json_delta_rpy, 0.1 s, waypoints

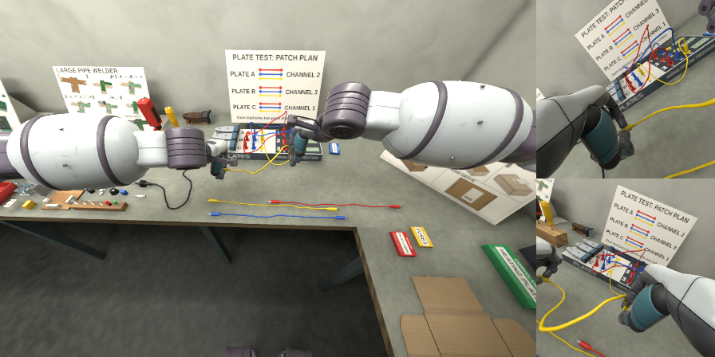R 642 -61 942, -9 20 -97, 99 7 -8, 0, tips 21 46 153, 25 71 155, 9 55 79. L 641 183 876, 7 5 -100, -100 -1 -7, 0, tips 26 -44 132, 27 -68 135, 9 -56 79. Base. Camera 222 3 1352, 63 3 -78, 4 -100 0

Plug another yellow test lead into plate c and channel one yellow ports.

{"right": {"position": {"x": 3.3, "y": -23.0, "z": 28.3}, "rotation": {"roll": 13.2, "pitch": 0.1, "yaw": 2.8}, "grip": 0.01, "thumb": {"thumb_x": 1.9, "thumb_y": 15.1, "thumb_z": -5.3}, "index": {"index_x": 2.1, "index_y": -16.0, "index_z": -5.9}, "middle": {"middle_x": 0.0, "middle_y": 0.0, "middle_z": -0.1}}, "left": {"position": {"x": -1.3, "y": 2.0, "z": -82.6}, "rotation": {"roll": -0.3, "pitch": -0.4, "yaw": -0.5}, "thumb": {"thumb_x": 3.1, "thumb_y": -11.9, "thumb_z": -5.2}, "index": {"index_x": 1.8, "index_y": 9.9, "index_z": -6.0}, "middle": {"middle_x": 0.0, "middle_y": 1.4, "middle_z": 1.2}}, "base": {"forward": 0.3, "left": 0.0, "turn_left": 0.0}}
